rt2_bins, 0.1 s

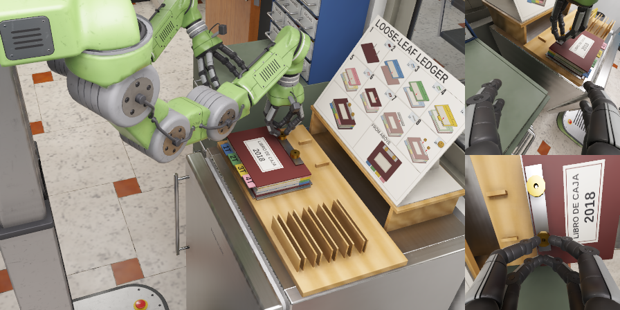R 559 77 88, 0 -1 -100, -99 11 -1, 10, tips 18 -9 144, 18 17 144, -18 5 145, -18 -4 145. L 486 299 122, 35 -63 -69, -81 -58 12, 126, tips 18 74 147, 18 -74 147, -18 -74 147, -18 74 147. Base. Camera -51 -977 1015, 31 69 -65, 93 -37 5

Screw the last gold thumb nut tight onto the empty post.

0 130 127 128 128 128 96 255 128 128 128 128 128 128 128 128 128 128 128 128 128 128 128 128 128 128 0 128 128 128 128 128 128 128 128 128 128 128 128 128 128 128
